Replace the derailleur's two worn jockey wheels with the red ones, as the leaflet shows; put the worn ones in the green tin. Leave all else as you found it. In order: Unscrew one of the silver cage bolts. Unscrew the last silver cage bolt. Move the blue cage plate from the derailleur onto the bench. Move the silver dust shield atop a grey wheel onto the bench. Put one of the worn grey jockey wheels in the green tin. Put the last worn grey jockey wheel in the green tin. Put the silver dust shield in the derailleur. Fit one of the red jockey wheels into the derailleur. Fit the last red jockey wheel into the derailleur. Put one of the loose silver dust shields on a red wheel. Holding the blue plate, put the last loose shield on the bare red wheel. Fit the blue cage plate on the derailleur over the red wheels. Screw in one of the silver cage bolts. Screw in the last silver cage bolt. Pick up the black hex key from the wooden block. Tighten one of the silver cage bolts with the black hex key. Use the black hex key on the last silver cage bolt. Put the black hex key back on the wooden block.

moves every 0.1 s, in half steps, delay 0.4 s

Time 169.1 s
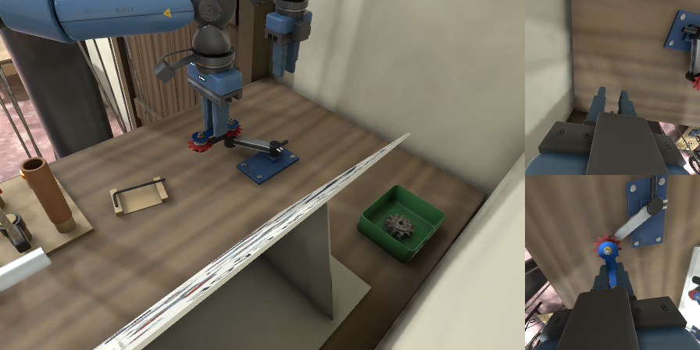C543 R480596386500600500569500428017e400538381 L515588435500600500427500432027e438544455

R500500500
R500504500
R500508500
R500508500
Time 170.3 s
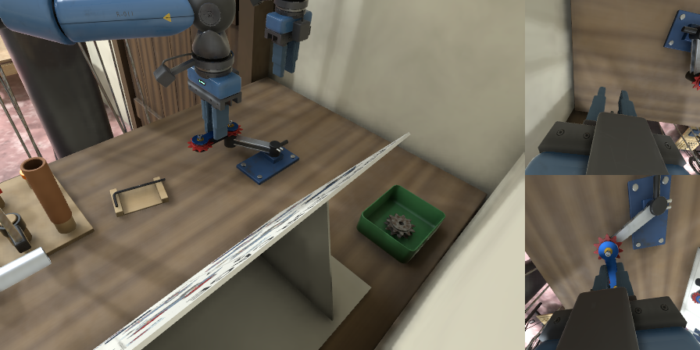C543 R480598386500600500569500428017e400538381 L515587435501600500427500432027e438544455

hold
hold
R500492500
R500472500
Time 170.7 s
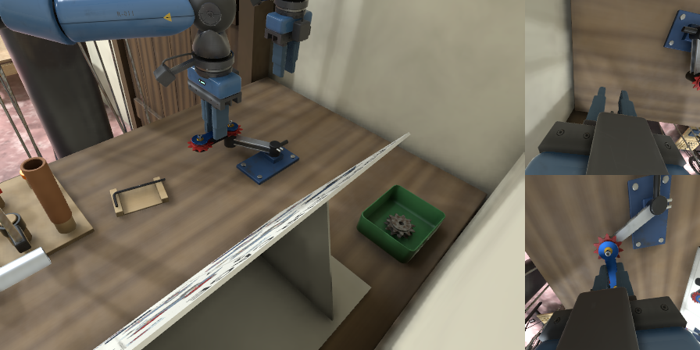C543 R480598386500600500569500428021e400538381 L515588435500600500427500432027e438544455

R497464498500484500500
R494476495500448500500
R491492493502418501500
R490498490502406501500
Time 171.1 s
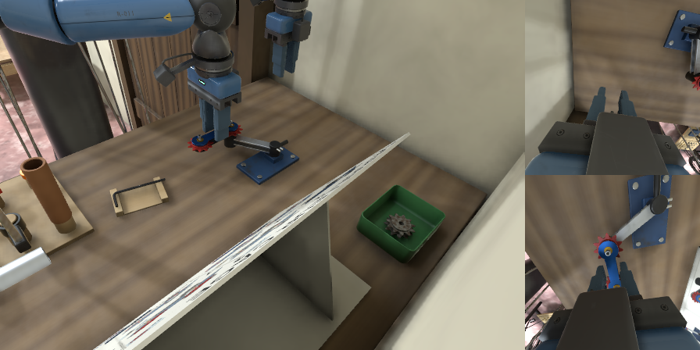C543 R480597386500600500569500428028e400538382 L515588435500600500427500432027e438544455

R490500490500400500500
R490500490500398500500
R489500489500398500500
R489500489501398498500
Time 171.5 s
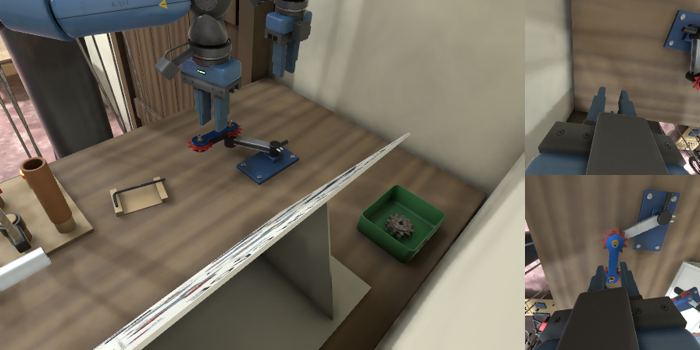C543 R478592385499600500594501465028e398539381 L515587435500600500427500432027e438544455

R487500490501398498500
R487500490500398500500
R490500490500406500500
R493502492500424500500
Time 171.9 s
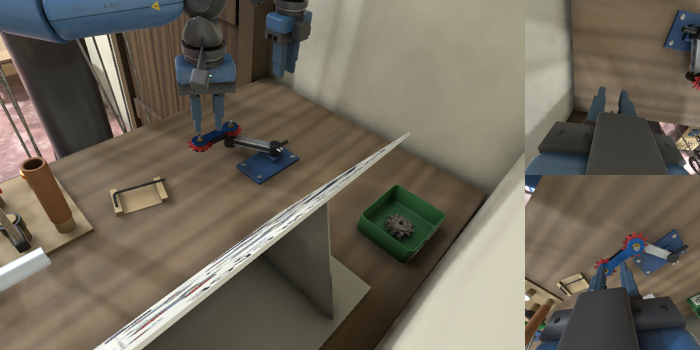C543 R476593382500600500591500542028e396540380 L515588435500600500427500432027e438544455

R494508495500446500472
R497518498500474500500
R498520499
R498510499
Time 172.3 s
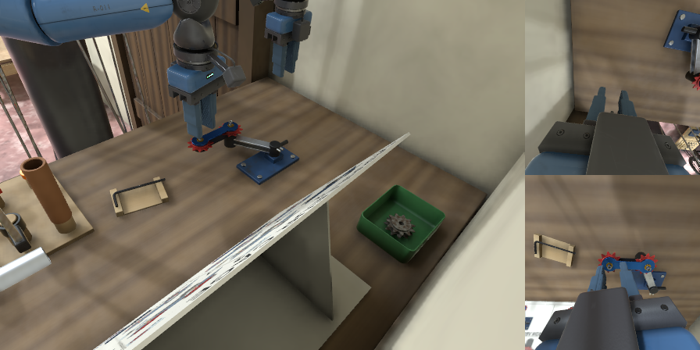C543 R473593380500600500540500592028e394540380 L515587435500600500427500432027e438544455

R500502500
R500502500500500500500
hold
hold
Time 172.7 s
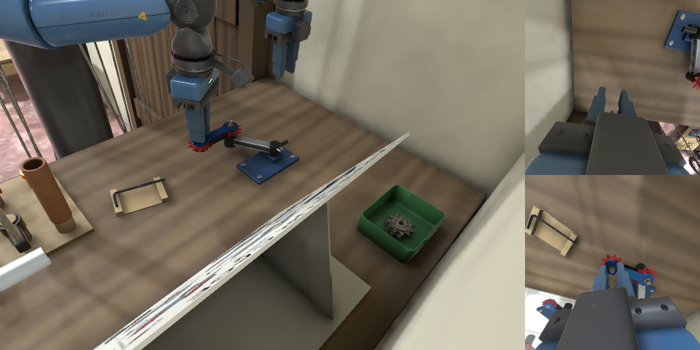C543 R473596380500600500523500597008e393541379 L515587435500600500427500432027e438544455

hold
R500502500500550500500
R500502500500598500500
R500502500500614500500
R500502500500618500500
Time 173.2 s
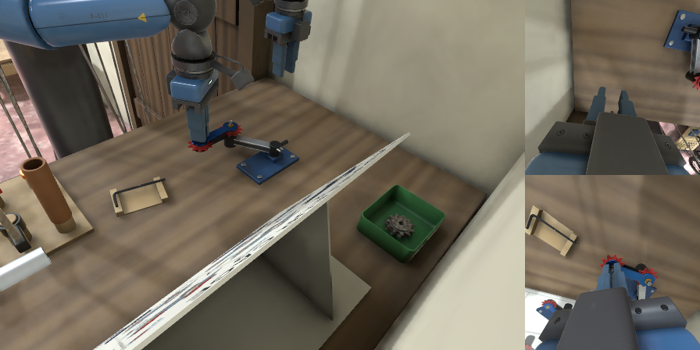C543 R473596380500600500523500597007e393541379 L515587435500600500427500432027e438544455

R500502500500618500500
R500502500499618502500
R500502500499618502500
R500502500500618500500
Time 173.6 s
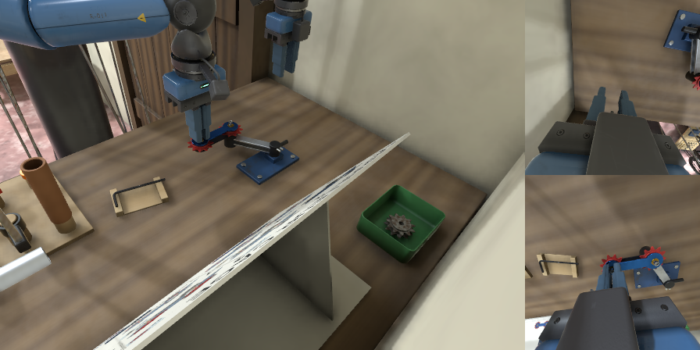C543 R473596380500600501586500551007e393541379 L515587435500600500427500432027e438544455

R500502500500618500500
R500502500499618502500
R500502500499616502500
R500502500500616500500
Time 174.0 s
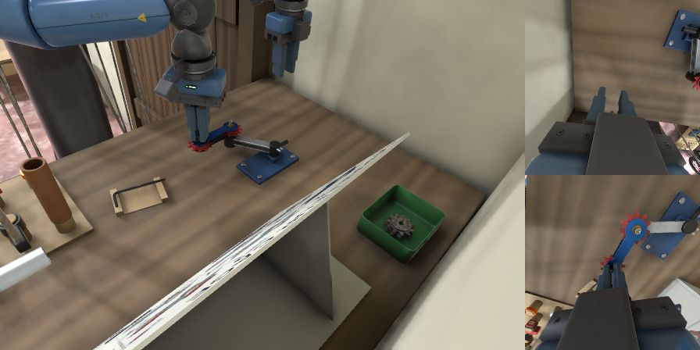C543 R473596380500600500594500465007e393541379 L515587435500600500427500432027e438544455

R500502500500618500500
R500502500500618500500
R500502500500618500500
R500502500500618500500
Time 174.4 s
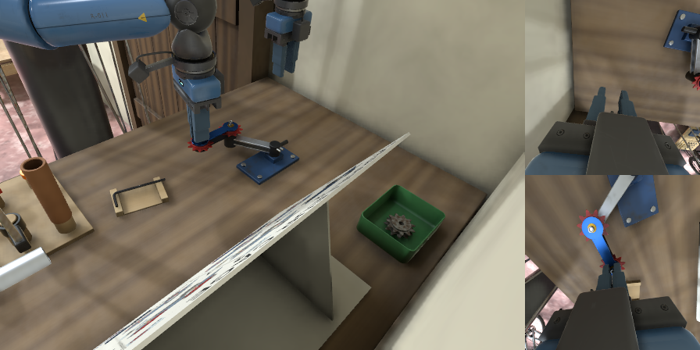C543 R473596380500600500532500405007e393541380 L515587435500600500427500432027e438544455

R500502500500618500500
R500502500500618500500
R500502500500618500500
R500502500499618502500
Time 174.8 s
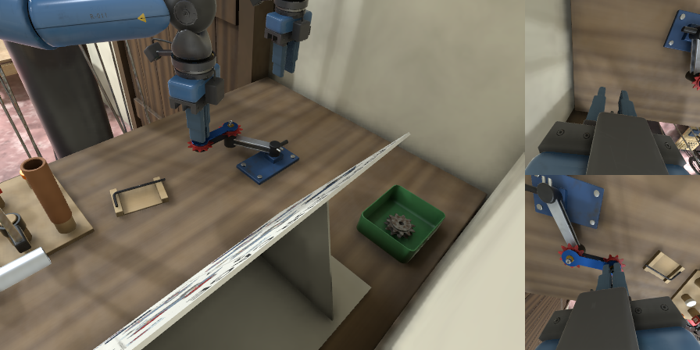C543 R473596380500600500446500416007e393541379 L515587435500600500427500432027e438544455

R500502500499616502500
R500502500500616500500
R500502500500618500500
R500502500500618500500
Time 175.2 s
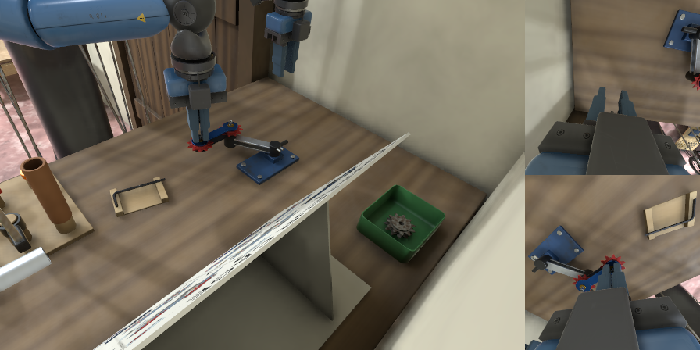C543 R473596380500600500401500490007e393541379 L515587435501600500427500432027e438544455

R500502500500616500500
R500502500500610500523
R500502500500572500500
R500502500500522500500
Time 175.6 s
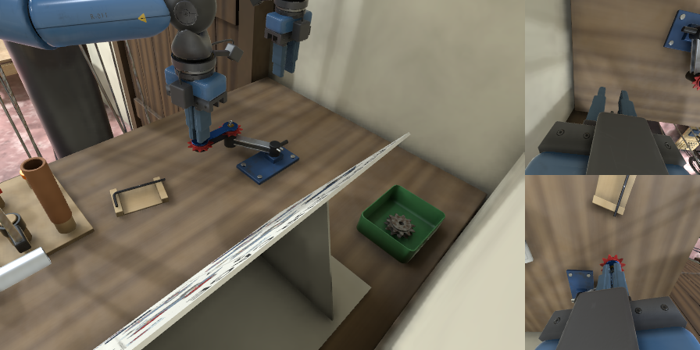C543 R473596380500600500429500571007e393541379 L515587435500600500427500432027e438544455

R500502500500460500500
R500502500500410500500
R502500501500388500500
R499500502500384500500
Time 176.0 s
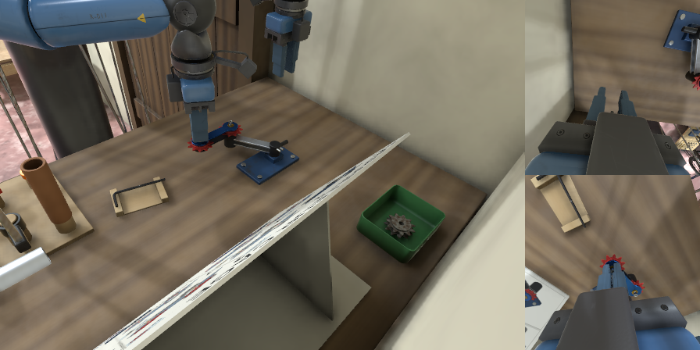C543 R473596380500600500474500596015e393541379 L515587435500600500427500432027e438544455

R499498502500384500500
R500498500500382500500
R500500500501382498500
R500500500501384498500
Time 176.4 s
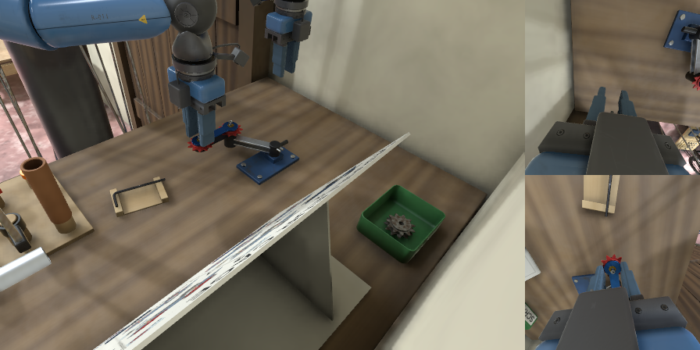C543 R473597380500600500414500550030e393541380 L515587435500600500427500432027e438544455

R500500500500384500500
R500500500500384500500
R500500500500384500500
R498500499500384500500
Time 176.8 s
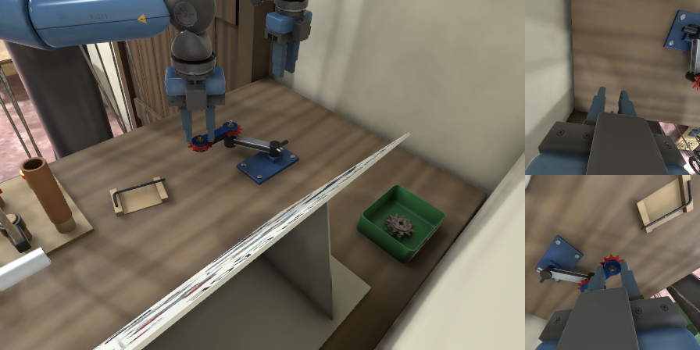C543 R473596380500600500407500463030e393541380 L515587435500600500427500432027e438544455

R500500500500384500500
R500500500500384500500
R500498500500384500500
R500498500500384500500
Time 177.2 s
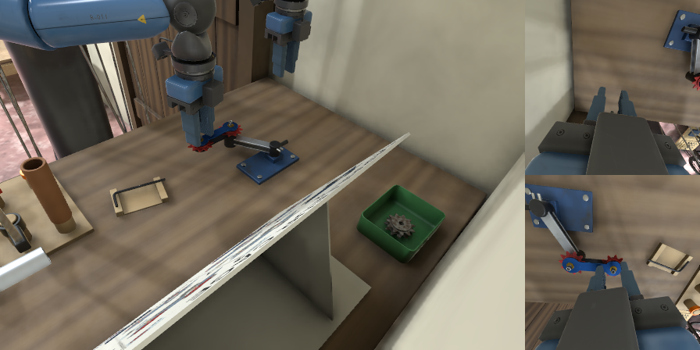C543 R473597380500600500471500404030e393541380 L515587435500600500427500432027e438544455

R500500500500384500500
R500500500500384500500
R500500500500384500500
R500500500500382500500
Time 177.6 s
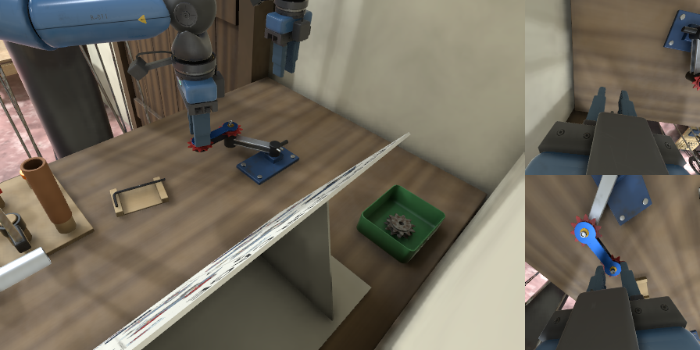C543 R473596380500600500556500417030e393541379 L515587435500600500427500432027e438544455

R500498500501384498500
R500498500501384498500
R500500500500384500500
R499500502500384500470
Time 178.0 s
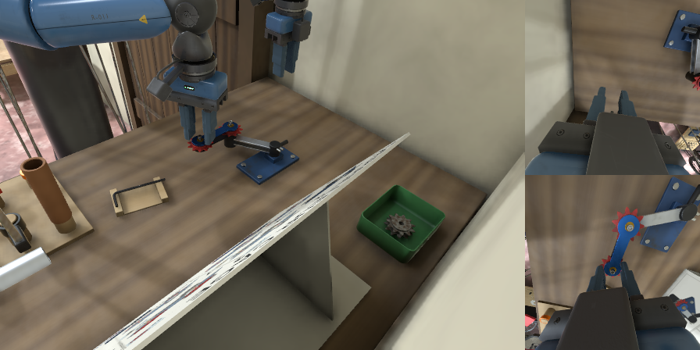C543 R473597380499600500600501493030e393540380 L515587435500600500427500432027e438544455

R499500502501384498500
R500500500501392498500
R498500499500432500500
hold
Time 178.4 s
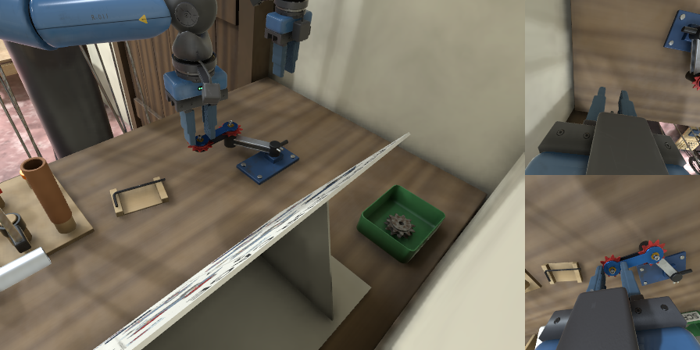C543 R473596380499600500568500573030e393541380 L515587435500600500427500432027e438544455

hold
hold
R500500500500500500500
hold
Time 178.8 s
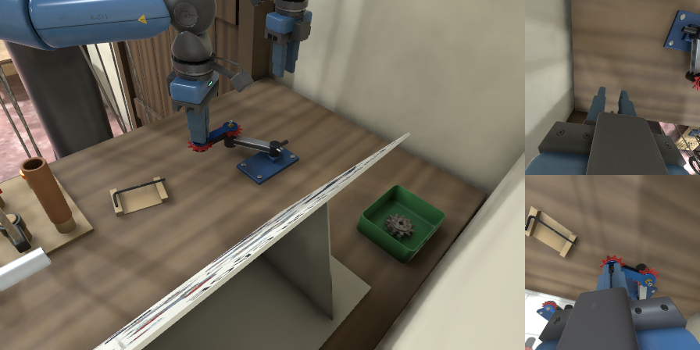C543 R473597380500600500523500597007e393541379 L515588435500600500427500432027e438544455

hold
R500500500500550500500
R500500500500600500500
R500500500500614500500
R500500500499614502500
R500500500499616502500
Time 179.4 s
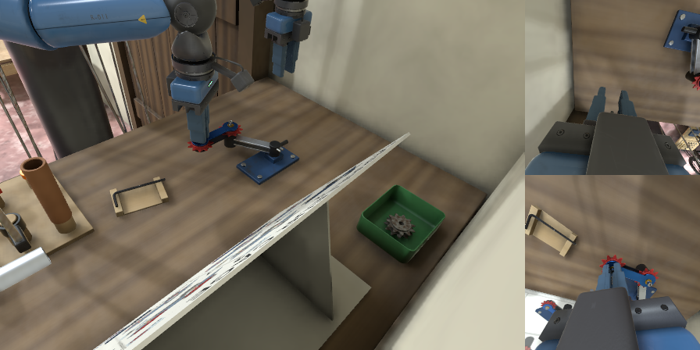C543 R473597380500600500538500593007e393541379 L515587435500600500427500432027e438544455

R500500500500616500500
R499498502500616500500
R499498502499616502500
R499498502499614502500
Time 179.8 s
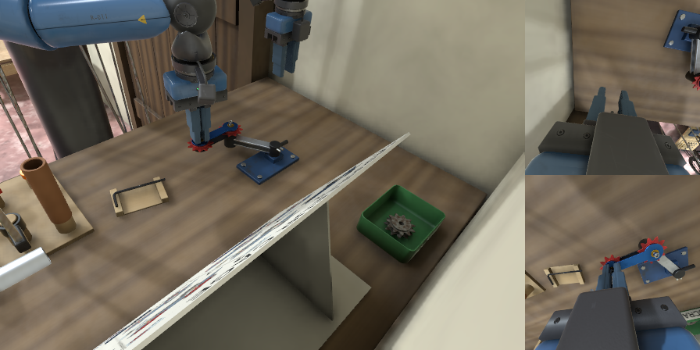C543 R473597380500600500596500530007e393541379 L515587435500600500427500432027e438544455

R500498500500616500500
R502498501500616500500
R502498501500616500500
R502498501500616500500
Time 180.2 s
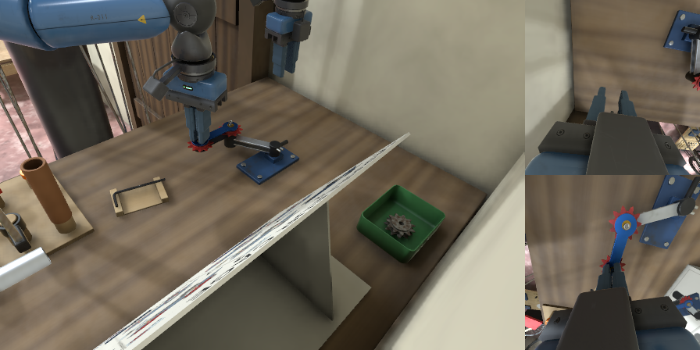C543 R473597380500600500583500445007e393541380 L515588435500600500427500432027e438544455

R500498500500616500500
R499498502500616500500
R500498503500616500500
R500498503500616500500
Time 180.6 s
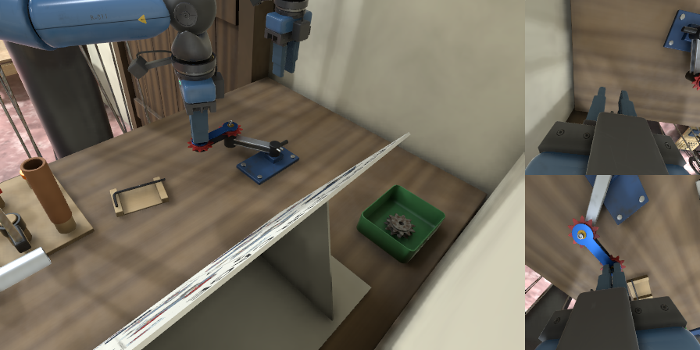C543 R473597380500600500509500400007e393541380 L515587435500600500427500432027e438544455

R502498501500616500500
R500498500500616500500
R500498500500616500500
R499498502500614500500
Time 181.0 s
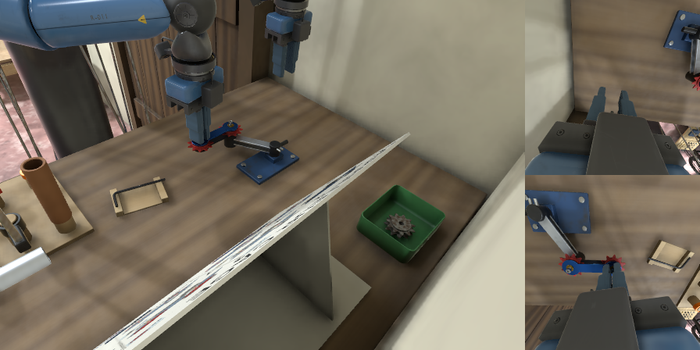C543 R473597380500600500428500431007e393541380 L515587435500600500427500432027e438544455

R500498503500614500500
R500498503500616500500
R500498503500616500500
R499498502500616500500
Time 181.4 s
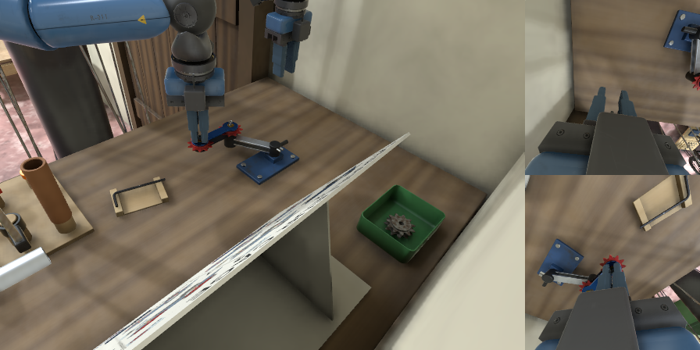C543 R473597380500600500401500512007e393541379 L515588435500600500427500432027e438544455

R499498502500608500523
R499498502499570502500
R499498502500522500500
R500498503500458500500
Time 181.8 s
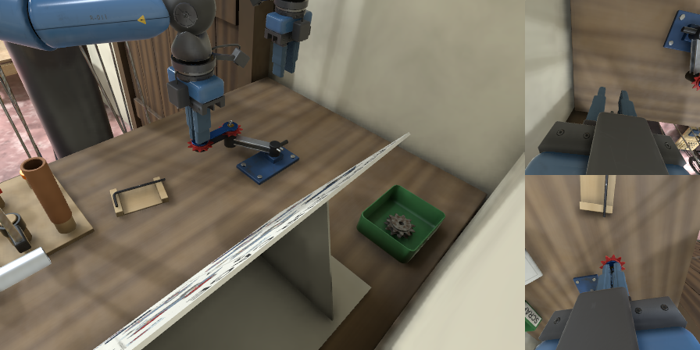C543 R473597380500600500447500585007e393541380 L515587435500600500427500432027e438544455

R500500500500408500500
R500500500500388500500
R498500499500384500500
R498500499500382500500
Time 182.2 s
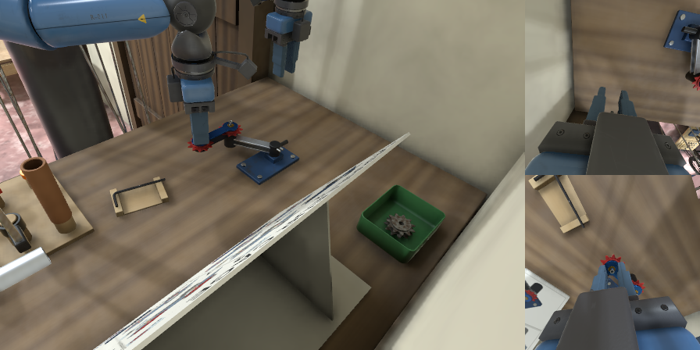C543 R473596380500600500462500593030e393541380 L515587435500600500427500432027e438544455

R500500500500382500500
R500500500500384500500
R500498500500384500500
R500498500500384500500
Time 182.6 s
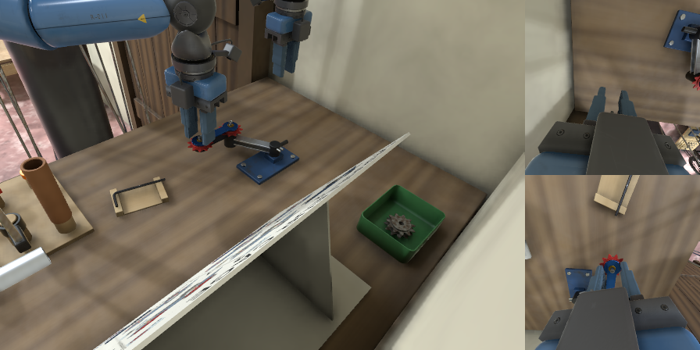C543 R473597380500600500404500530030e393541380 L515588435500600500427500432027e438544455

R500500500500384500500
R500500500500384500500
R500500500500384500500
R500500500500384500500
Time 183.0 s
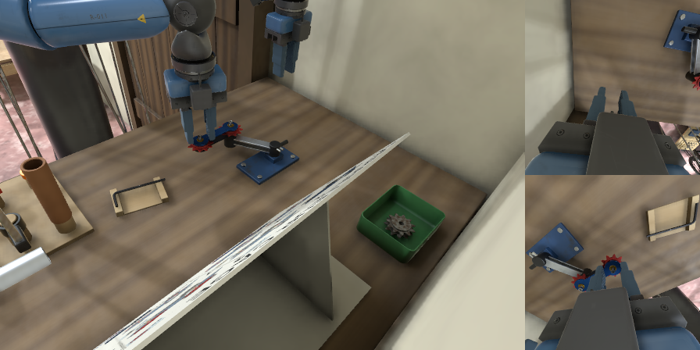C543 R473596380500600500417500444030e393541380 L515588435500600500427500432027e438544455

R500500500500384500500
R500498500500382500500
R498498499500382500500
R500500500500384500500
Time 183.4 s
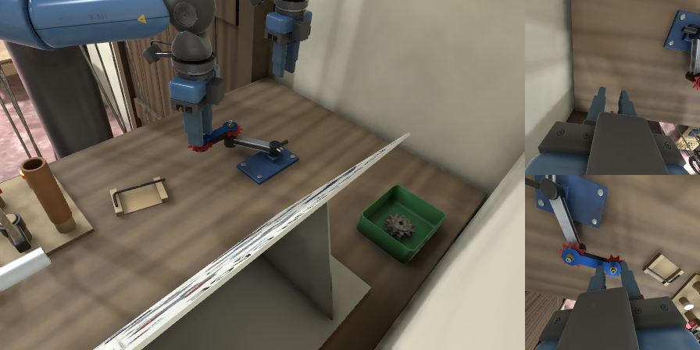C543 R473597380500600500492500400030e393541380 L515588435500600500427500432027e438544455

R499500502500384500500
R500500500500384500500
R500500500500384500500
R500498500500384500500
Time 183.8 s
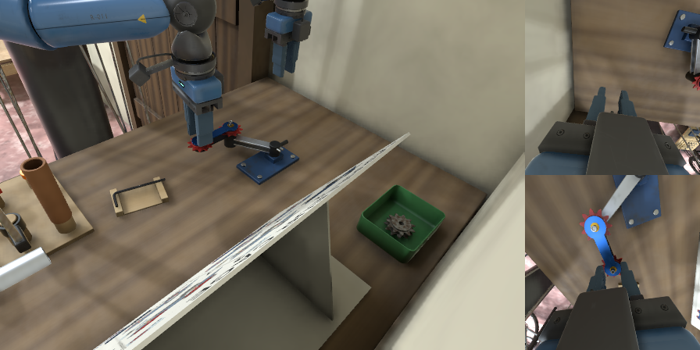C543 R473597380500600501573501432030e393541379 L515588435500600500427500432027e438544455

R500498500501384498500
R500500500501382498500
R500500500500382500470
R500500500500384500500
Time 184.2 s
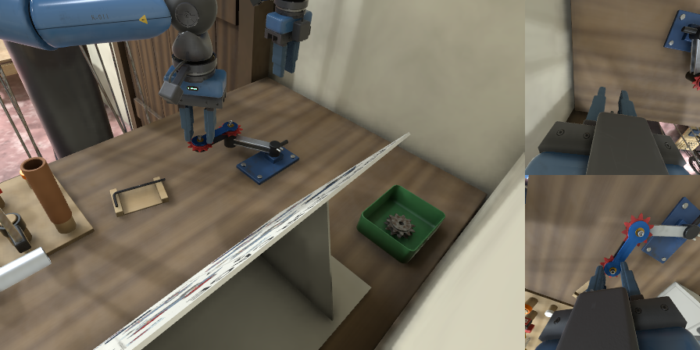C543 R473596380499600500599501514030e393540380 L515588435500600500427500432027e438544455

R500500500501392498500
R500500500501434498500
R500498500500478500500
hold
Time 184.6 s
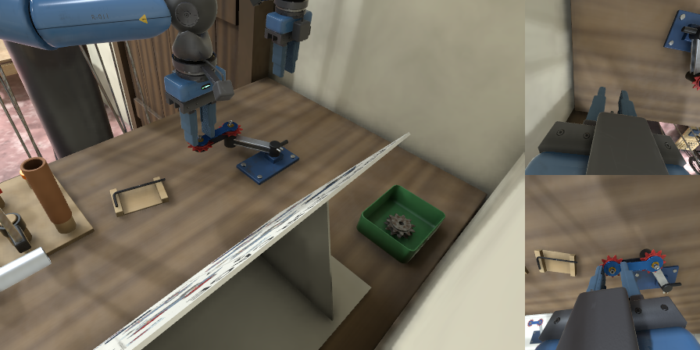C543 R473596380499600500550500587030e393540380 L515587435500600500427500432027e438544455

hold
hold
hold
R499500502500550500500
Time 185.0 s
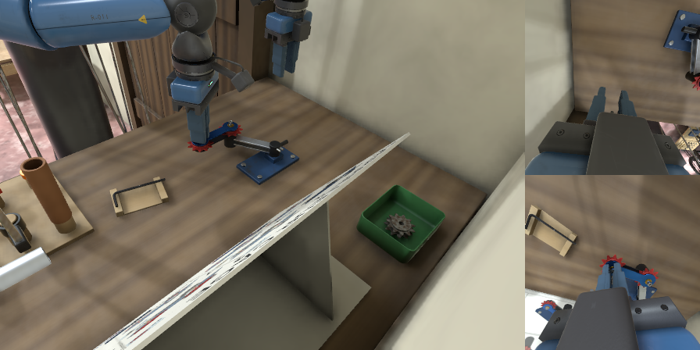C543 R473597380500600500523500597007e393541379 L515588435500600500427500432027e438544455

R499500502500598500500
R499498502500614500500
R499498502500616500500
R499498502500616500500
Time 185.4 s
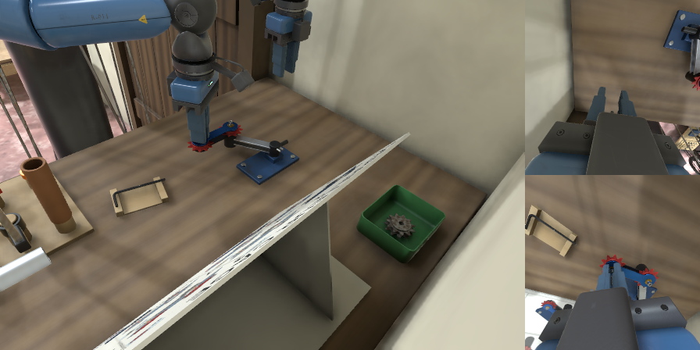C543 R473597380500600500538500593007e393541379 L515587435500600500427500432027e438544455

R500498503499616502500
R500498503499616502500
R500498503500616500500
R500498503500616500500
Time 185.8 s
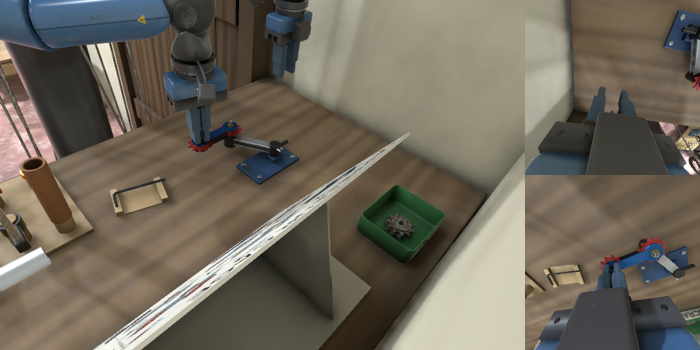C543 R473597379500600500595500530007e393541379 L515588435500600500427500432027e438544455

R500498503500616500500
R500498503500616500500
R500498503500614500500
R500498503500616500500
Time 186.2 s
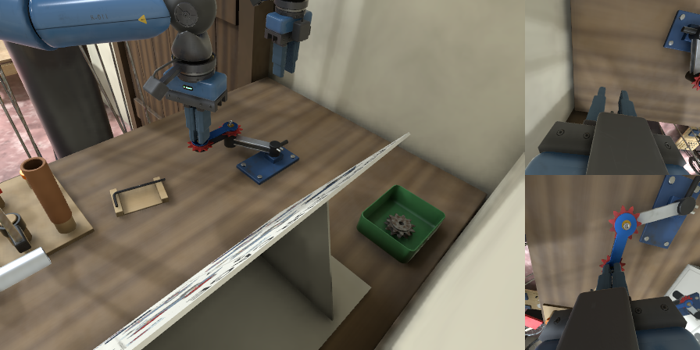C543 R473597380500600500583500444007e393541380 L515587435500600500427500432027e438544455

R500498503500616500500
R500498503500616500500
R500498503500616500500
R500498503500614500500
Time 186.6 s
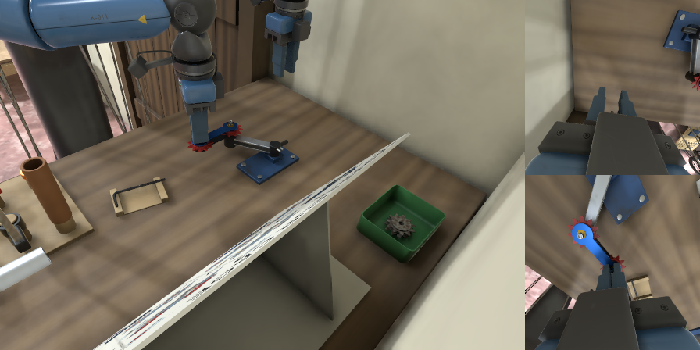C543 R473597380500600500509500400007e393541380 L515587435500600500427500432027e438544455

R500498503500616500500
R500498503500616500500
R500498503500616500500
R500498503500616500500
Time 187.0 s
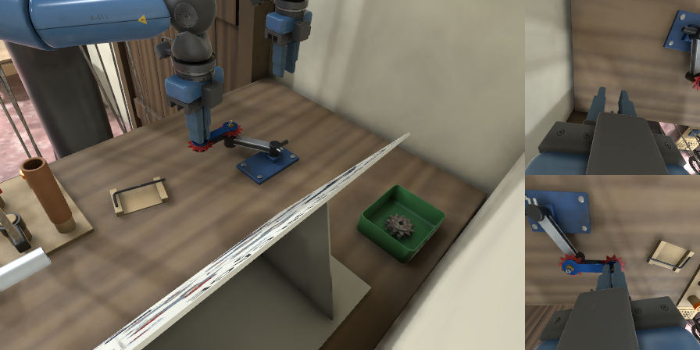C543 R473597380500600500428500430007e393541380 L515588435500600500427500432027e438544455

R499498502500616500500
R499498502500614500500
R499498502499616502500
R499498502499616502500
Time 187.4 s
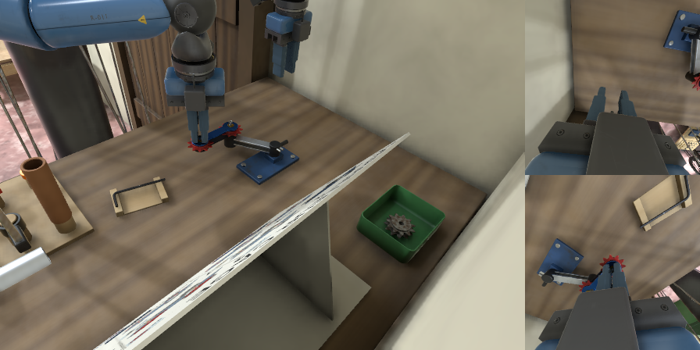C543 R473597380500600500401500513007e393541380 L515588435500600500427500432027e438544455

R498498503500608500523
R498498503500570500500
R498498503500520500500
R498498503500458500500
